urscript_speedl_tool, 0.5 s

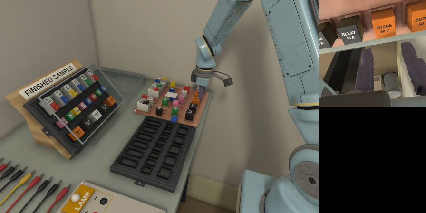R 164 428 698, 0 100 0, 35 0 94, 36. Base. Camera 1351, 1 57 82, 100 -1 0

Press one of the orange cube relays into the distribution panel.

speedl(in_tool([0.015, 0.005, 0.025, 0.00, 0.00, 0.00]), a=5)
rq_move(129)
set_base([0.000, 0.000, 0.000])
